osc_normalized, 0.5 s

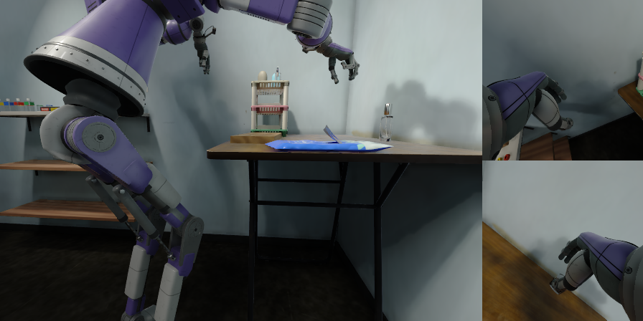R 600 -463 991, 12 -21 -97, 60 -76 24, 45, tips 15 17 125, 24 77 125, 6 77 125, -10 40 66. L 525 228 1102, 0 0 -100, -82 -57 0, 43, tips 15 -18 124, 24 -75 125, 6 -76 125, -10 -40 66. Base. Camera -369 -665 806, 80 58 -16, 59 -81 0

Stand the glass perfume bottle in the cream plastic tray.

[-0.118, -0.658, -0.272, -0.084, -0.093, -0.333, 0.06, 0.000, 0.000, 0.000, 0.000, 0.000, 0.000, 0.000, 0.000, 0.000, 0.000, 0.000, 0.000, 0.000, 0.000, 0.000, 0.000, 0.000, 0.000, 0.10, 0.000, 0.000, 0.000, 0.000, 0.000, 0.000, 0.000, 0.000, 0.000, 0.000, 0.000, 0.000, 0.000, 0.000, 0.000]
